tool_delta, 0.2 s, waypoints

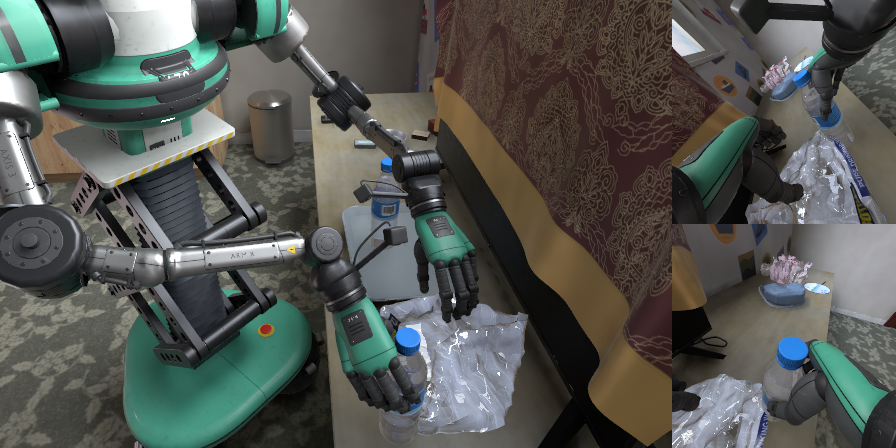R 96 554 382, 48 88 6, 12 0 -99, 55, tips 15 13 124, 21 83 125, 5 83 126, -13 76 122, -27 78 109. L 162 526 504, 8 96 -26, -27 27 92, 74, tips 15 -3 124, 21 -92 126, 4 -92 125, -12 -93 122, -27 -90 109. Camera 695, 0 60 80, 100 0 0

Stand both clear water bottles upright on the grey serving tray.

R498500500501500500485t502541487i499474495m501484497r500496500l500500500 L518477566500499499501t500501500i500500500m500500500l499495498
